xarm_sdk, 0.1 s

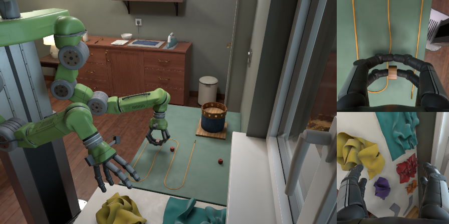R 559 -82 1028, 57 0 -82, 82 0 57, 126, tips 18 -74 147, 18 74 147, -18 74 147, -18 -74 147. L 394 366 841, 5 -24 -97, -95 -31 3, 0, tips 18 6 132, 18 -5 133, -18 -15 130, -18 15 131. Base. Camera 1019 -508 1638, -47 74 -49, 85 53 0
right.set_servo_cartesian([559.2, -81.6, 1028.0, 145.1, 0.0, 90.0])
right.set_gripper_position(850)
right.move_thumb(18.4, -74.0, 146.6)
right.move_index(18.4, 73.9, 146.6)
right.move_middle(-18.4, 73.9, 146.6)
right.move_ring(-18.4, -73.8, 146.7)
left.set_servo_cartesian([394.5, 366.0, 840.8, 178.2, -14.0, -71.6])
left.set_gripper_position(0)
left.move_thumb(18.4, 6.2, 132.0)
left.move_index(18.4, -4.8, 132.7)
left.move_middle(-18.4, -15.0, 130.4)
left.move_ring(-18.4, 14.7, 130.6)
base.move(0.0, 0.0, 0.0)

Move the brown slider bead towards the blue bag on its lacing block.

right.set_servo_cartesian([559.3, -81.1, 1028.0, 145.2, 0.0, 89.9])
right.move_thumb(18.4, -73.8, 146.7)
right.move_index(18.4, 73.6, 146.7)
right.move_middle(-18.4, 73.6, 146.7)
right.move_ring(-18.4, -73.6, 146.7)
left.set_servo_cartesian([394.9, 414.4, 840.7, 178.8, -10.9, -54.3])
left.move_thumb(18.4, 3.8, 129.0)
left.move_index(18.4, 1.2, 128.7)
left.move_middle(-18.4, -11.7, 129.3)
left.move_ring(-18.4, 11.4, 129.4)
base.move(-0.1, 0.0, 0.0)
